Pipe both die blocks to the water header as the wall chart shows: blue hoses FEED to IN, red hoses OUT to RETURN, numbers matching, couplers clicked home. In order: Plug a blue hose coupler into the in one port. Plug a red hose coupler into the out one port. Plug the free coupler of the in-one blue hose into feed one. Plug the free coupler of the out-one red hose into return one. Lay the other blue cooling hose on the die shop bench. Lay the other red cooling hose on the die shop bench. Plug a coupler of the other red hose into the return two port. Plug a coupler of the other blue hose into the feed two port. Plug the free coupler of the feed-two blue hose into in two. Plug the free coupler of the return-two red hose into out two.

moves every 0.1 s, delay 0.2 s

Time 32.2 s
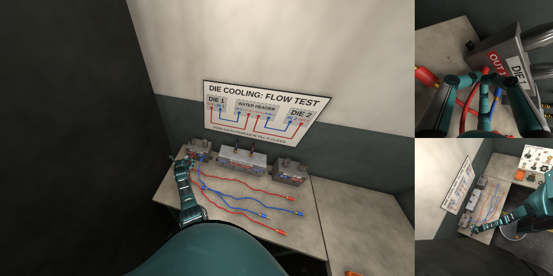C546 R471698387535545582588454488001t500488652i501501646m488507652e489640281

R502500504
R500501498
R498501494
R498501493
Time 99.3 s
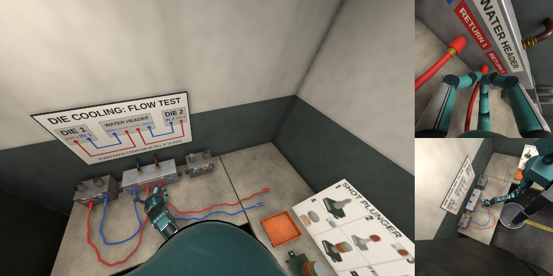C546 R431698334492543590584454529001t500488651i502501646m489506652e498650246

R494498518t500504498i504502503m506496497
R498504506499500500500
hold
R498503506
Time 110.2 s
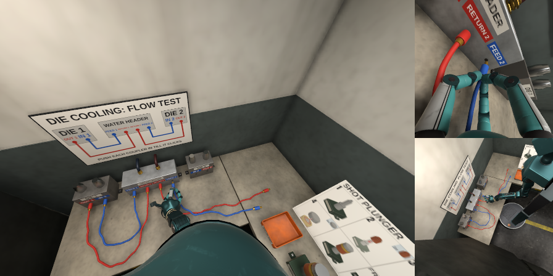C547 R452698331491535593585453526003t500487652i503502647m489506652e509649231

hold
hold
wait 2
R498500501
R497501503
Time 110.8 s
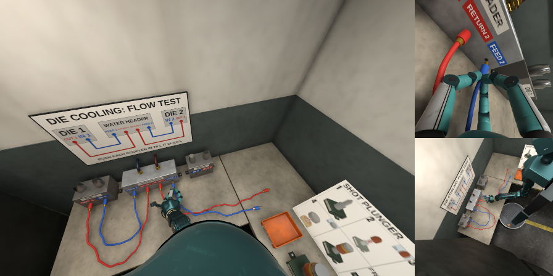C547 R452698331491535593584453526003t500487652i503502647m489506652e509649231

R497501504
R498501505
R498500505
R499500505
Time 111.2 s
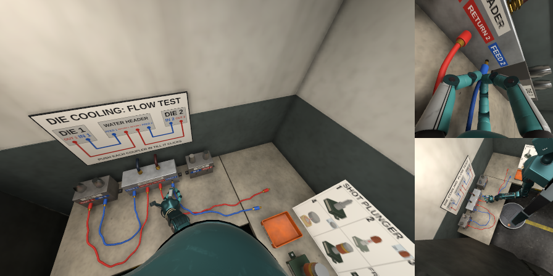C547 R451699331491535593584453526003t500487652i503502647m489506652e508649232

R499500504
R499500505
R498499505
R498499506t500512494i494497496m515491491
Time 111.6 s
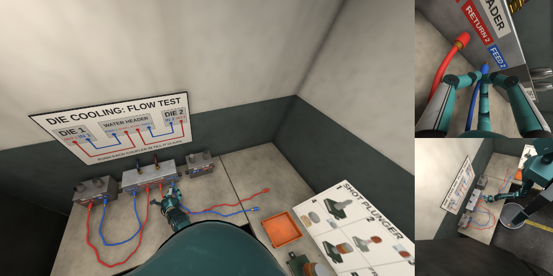C547 R450699334491535593584453526003t500487652i503502647m489506652e507649234

R498499506t500514493i492496495m517490489
Rt500515492i491495494m519489488
Rt500516491i490494493m519489487
R498499505
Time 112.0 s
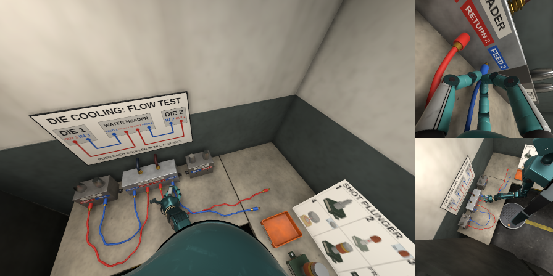C547 R450699335491535593584453526003t500487652i503502647m489506652e506649235

Rt500516492
hold
R498499505500500500500
R499497506496499499500
R499494507493499498500
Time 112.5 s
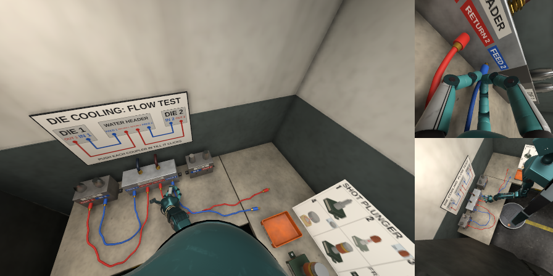C547 R450699335491535593584453526002t500487652i503501647m489506652e506649235

R498494509494499498500
R497497510
R497498511
R496498514
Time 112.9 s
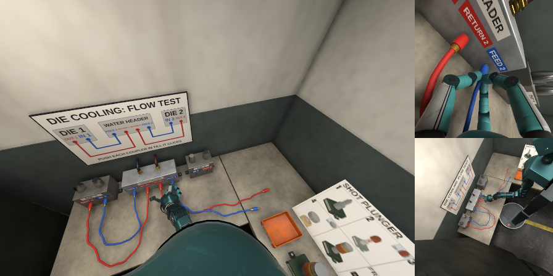C547 R450698336490541590583453530002t500487652i503501647m489506652e505649236

R495498518
R493498521
R493498522t500514493i493496496m518490489
R494498521t500512494i495497497m516491490
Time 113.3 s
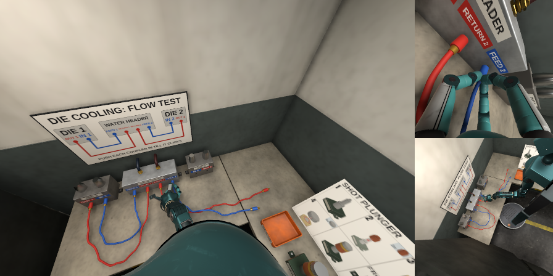C547 R449698338490544589583453532001t500487652i501501646m490506651e503650239

Rt500511495i496498499m515491492
R494498519t500507497i501501501m510494495
R496498512t500504499i504502504m506496498
R499499505
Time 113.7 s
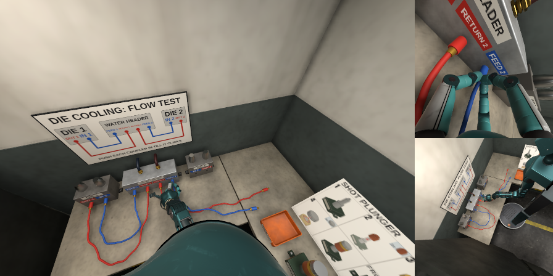C546 R448698341490544589582453532001t500488651i501501646m489506651e502650242

R501500498
R502500494
R502501494t500506498i502501502m508496496
R502501495t500507497i499500500m509495495
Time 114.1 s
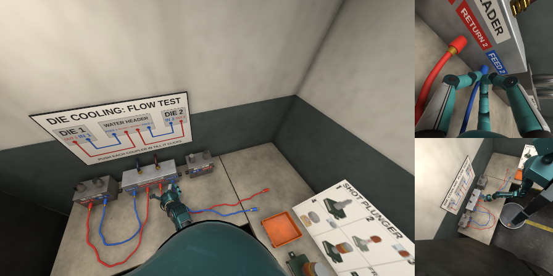C547 R449698337490543590583453532002t500487652i502501647m489507652e505649237

Rt500508496i497498498m510494494
Rt500509496i496498498m511493494
Rt500510495i496498497m512493493
Rt500511495i495497497m513493493
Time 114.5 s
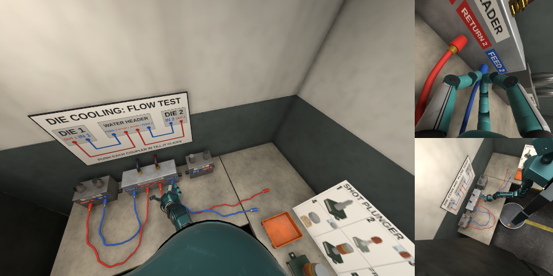C547 R450697336490542590583453531003t500487652i503502649m490506652e505649236

Rm513492492
R500501500t500506497i500500499m508496495
R500501502t500496499i510506503m498501499
Rt500490500i517510504m491505500
R500499500t500489500i516509504m490506500
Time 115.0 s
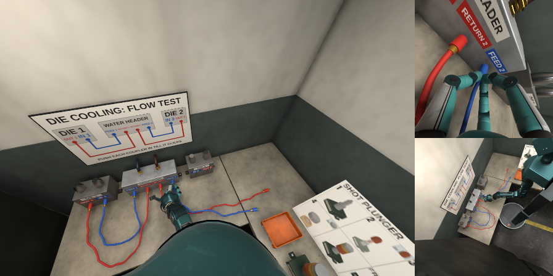C547 R450698336490542590583453531001t500488652i502501648m490506652e505649236

R501490492m490505501
R504481484500501500500m496502501
R514479481499506501500t500500501
R525483485499512501500t500501500
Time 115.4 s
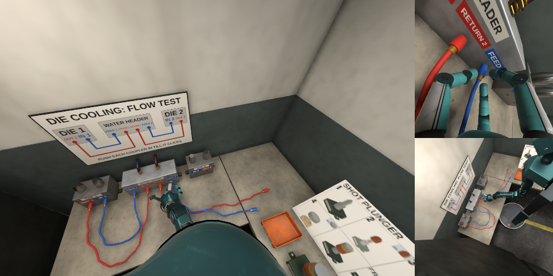C547 R450696335490543590583453531028t500477652i519511652m481511652e506649235

R532491491498517501500
R534499496498518500500
R535504499498519500500
R536505500498520500500
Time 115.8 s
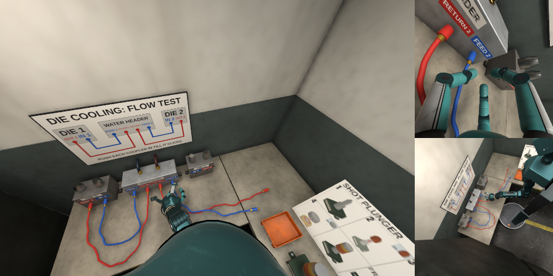C547 R459689330503544590587455520030t500477652i520512653m480512653e511648229

R536505500498520501500
R536505501498519501500
R536506502498519501500
R536506504498519501500
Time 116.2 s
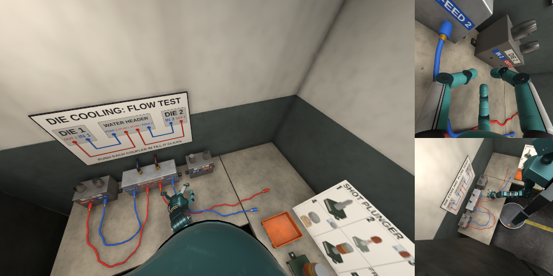C547 R475691329526547584590456497030t500477652i520512653m480512653e512648226

R536506506498519501500
R536506507498519501500
R537506509498520501500
R537505510498519502500
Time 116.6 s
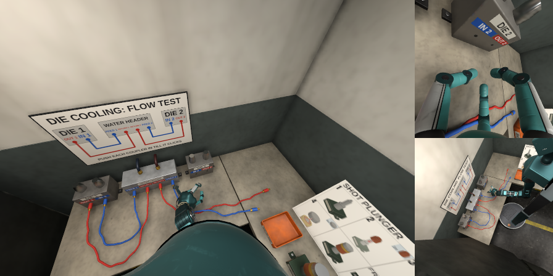C547 R490694330547550573587457474030t500477652i520512653m480512653e510648226

R537505508498519502500
R537504505499519502500
R537503500499519501500
R538503494499519502500
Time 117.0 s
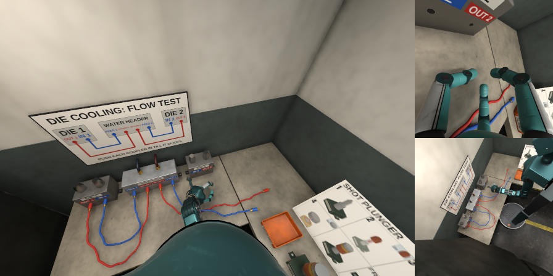C547 R506696333563554556578458453030t500477652i520512653m480512653e506649231

R538502487499519502500
R538501481499519502500
R538500474499519502500
R539499468499519502500
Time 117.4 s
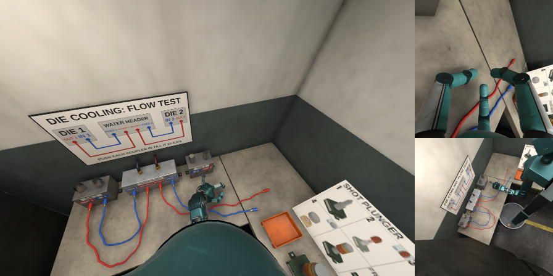C547 R522698330574557536563459434030t500477652i520512653m480512653e503649233

R540500465499518502500
R540502465499517502500
R537504471500514501500
R532507478500511500500
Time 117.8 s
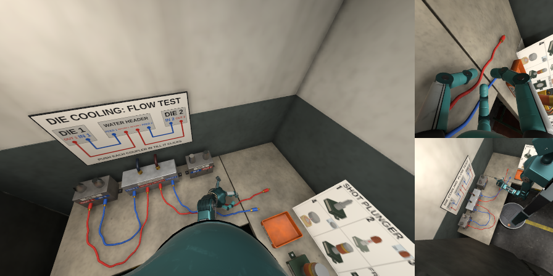C547 R538698317579560515545460420030t500477652i520512653m480512653e502649229

R525508487500507500500
R518508494500504500500
R510505498
hold
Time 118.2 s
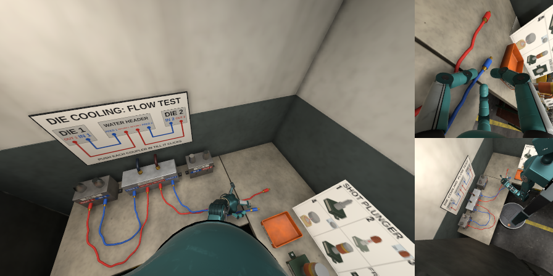C547 R552700307579561502532461414030t500477652i520512653m480512653e499648227

hold
R500500500
hold
hold
hold
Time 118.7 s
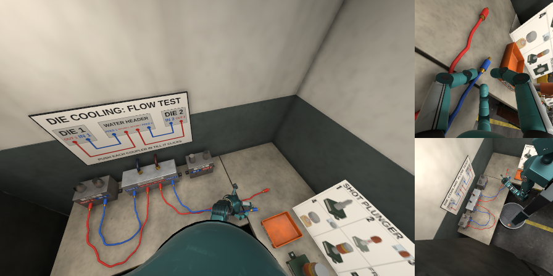C547 R555702306579561501531461413030t500477652i520512653m480512653e498648228

R507505501500500498500
R514510501500500497500
R515511501500500497500
R512509500
R509506500
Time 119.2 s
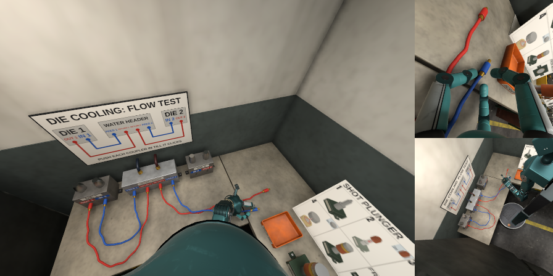C547 R558704307581559500530460413030t500477652i520512653m480512653e498649229

R506504500t500502500i497499500m503498500
R503503500t500508500i493496500m505497500
R501504500t500509501
R500504500t500504501m504497500
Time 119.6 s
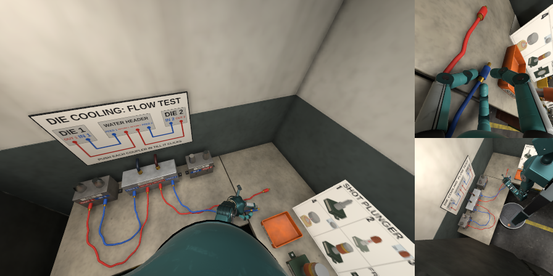C547 R562706307581558501529460413026t500479652i519511653m482511653e498649231

R500504500t500503500i496498500m504498500
R500504500t500504498i496497498m504498498
Rt500509495i489494493m510494494
Rt500516492i482490488m518490489
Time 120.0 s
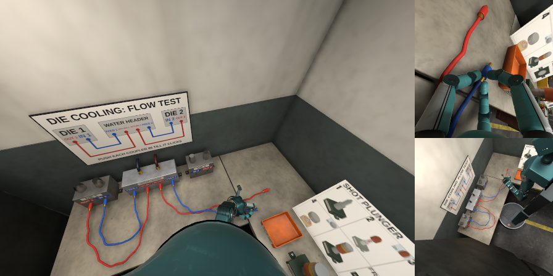C547 R562707307581558501529460413014t500486653i513508653m486508652e498649232

Rt500516492i483490489m519489488
hold
hold
R500499499
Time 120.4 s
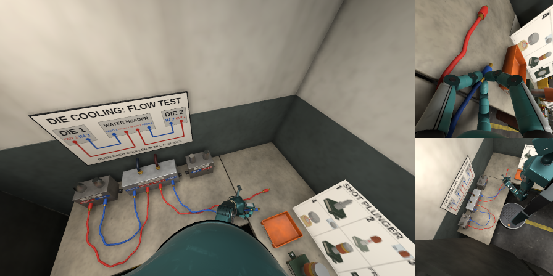C547 R562707307582558501529460413008t500488652i509505650m488507651e498649232

R500495499
R499490499
R499486499t500513494i488493493m516491491
R500484500t500510495i493496496m513493493
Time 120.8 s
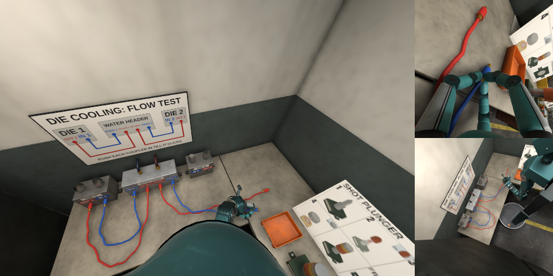C547 R562706307581558501529460413006t500488652i507504650m488507651e498649231

R500485500t500511495
R500490500i493496496
R500494500
hold
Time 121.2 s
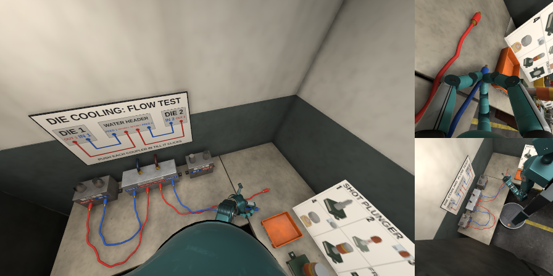C547 R562700307581559501530460413005t500488652i505503649m488507652e498649230

hold
hold
R493499506500496500500
R485498513500491500500
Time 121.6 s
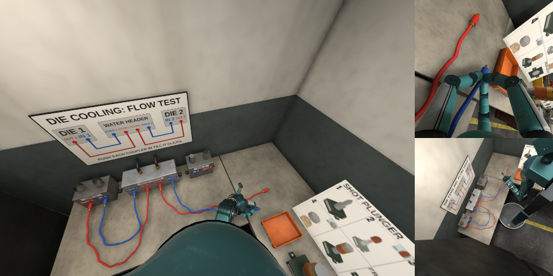C547 R562699306581558501530460413005t500488652i505503649m488507652e497649229

R477497519500486499500
R473497522500483499500
R472497523500482499500t500513493i491495494m516491491
R473498522501481499500t500515492i489494493m518490489
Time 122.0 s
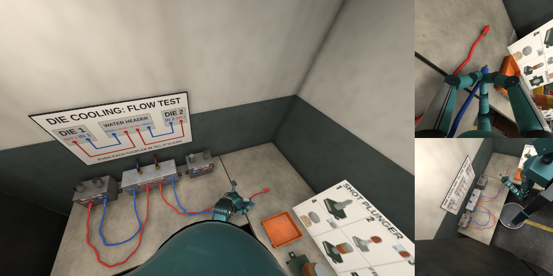C547 R556698311581558510539460417005t500488652i505503649m488507652e498649228

R475499521501481499500t500516491i487493491m520489487
R475499520501482499500
R476500519501482499500
R477501518501481498500
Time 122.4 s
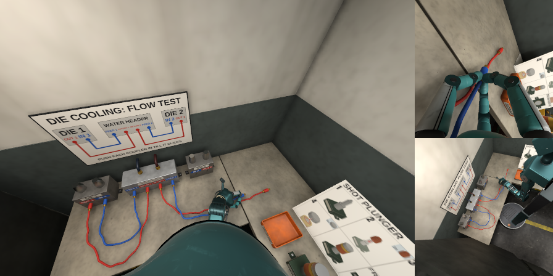C547 R544697322576556534561459432004t500488652i504502649m488507652e499648227

R479502517501481498500
R480502516501482499500
R480502515502482499500
R480503513502481498500
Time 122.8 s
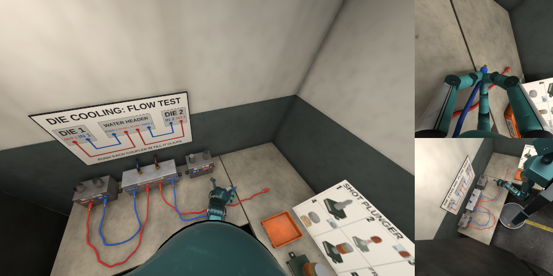C547 R534698330566553553575458449004t500489652i504502648m488507652e499648226

R479503511502481498500
R478502509502482498500
R477501507503482498500
R477501506503481498500
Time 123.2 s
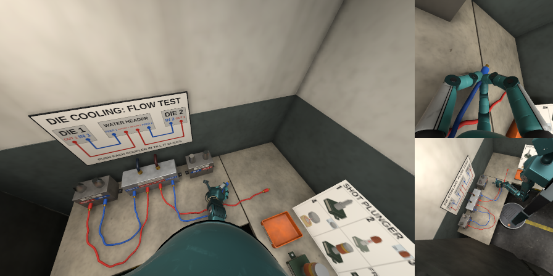C547 R526699335553551568584457467002t500489652i502501648m488507652e499648227

R476501504503481499500t500513493i493496495m517490490
R475500503503482499500t500512494i495497496m515492492
R474500502504482499500t500511494i495497497m514492492
R474500501504482499500t500512494i494497496m515491491
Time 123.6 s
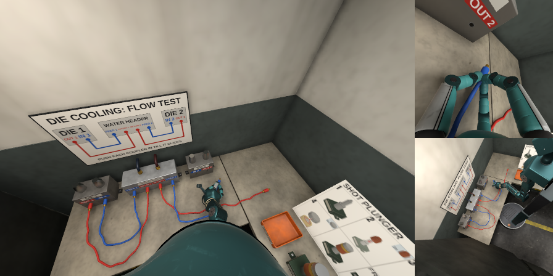C547 R515699339532546583589456490002t500489652i502501648m488507652e499648227

R474499500504481499500t500511494i495497497m514492492
R474499500505481499500
R473499500505482500500
R473499501504482500500
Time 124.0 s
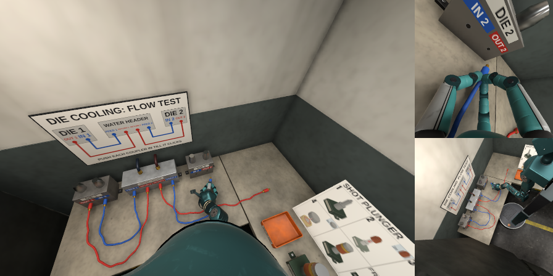C547 R503699339510540591588454511003t500488652i503501648m488507652e498648227

R476499503503484500500
R480500504503487500500
R484500505503490501500
R487500506502493501500
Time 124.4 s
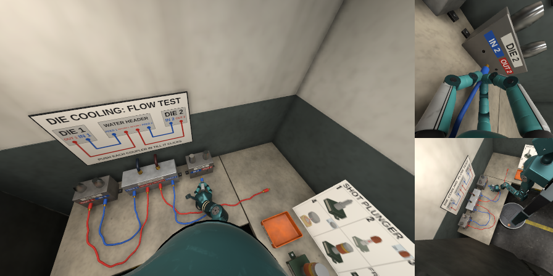C547 R492698340488535593583453528003t500488652i502501648m488507652e499649230

R493500505500496500500
hold
hold
hold
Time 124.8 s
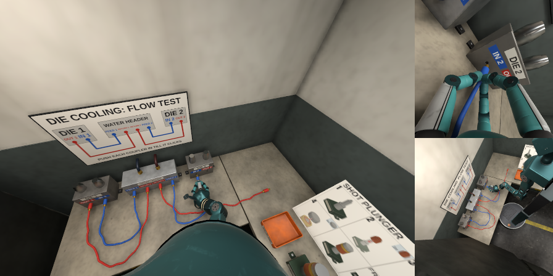C547 R488698342480533592581452535003t500488652i502501648m488507652e500649234

hold
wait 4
R498500501
R496500503
R496500504
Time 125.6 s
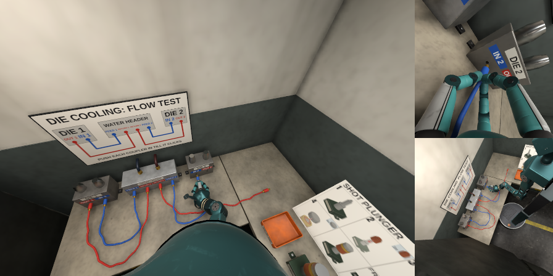C547 R488698342480533592581453535003t500488652i502501648m488507652e500649234

R497500504
R498500505
R499500505
R499500505
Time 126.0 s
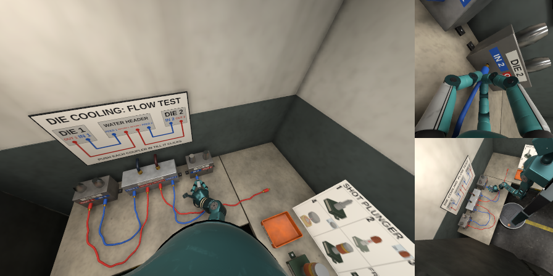C547 R486698344480533592581453535003t500488652i502501648m488507652e501649235

R499500505
R498500505
R498499506t500512494i494497496m515491491
Rt500514493i493496495m517490490
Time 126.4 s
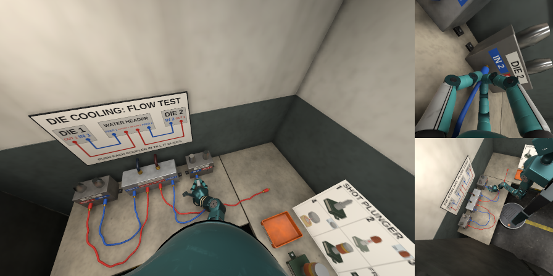C547 R486699346480533592581453535002t500488652i502501648m488507652e501650237

Rt500515492i491495494m519489489
R499500505501500500500t500516492i490494493m520489488
hold
hold
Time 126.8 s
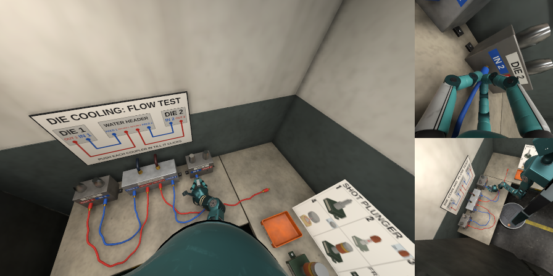C547 R486698346480533592581453535002t500489652i502501647m488507652e501650238

hold
R499497506497498499500
R500495507495497498500
R500496509496497498500
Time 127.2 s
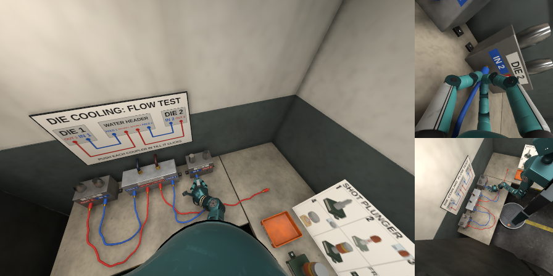C547 R486699346480533592581453535002t500489652i502501647m488507652e501650238

R498498509
R497498511500500500500
R496498514
R496498516
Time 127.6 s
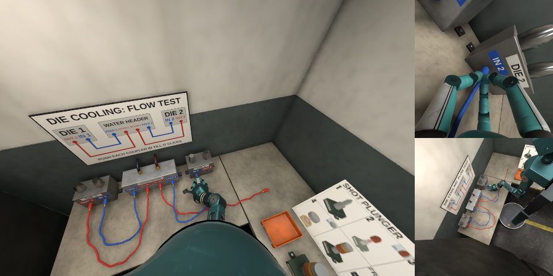C547 R485698348478539589579453540002t500489652i502501647m488507652e501650241

R495498517
R495499517
R495498518t500514492i493496495m518490489
Rt500510495i498499499m513493493
